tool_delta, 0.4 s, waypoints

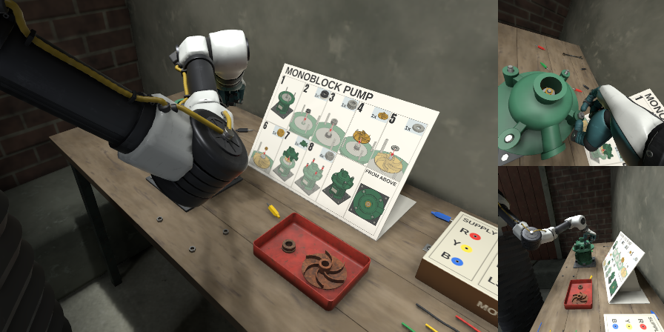R -74 402 794, -8 100 -1, -3 0 100, 10, tips 18 29 106, 18 64 108, 7 44 65, -10 42 57, -22 42 52. Base. Camera 592, -1 57 82, 100 1 0

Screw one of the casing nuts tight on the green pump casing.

R501502499499499424492t499506501i500497499m500499509r500498509l501497507 B500500500
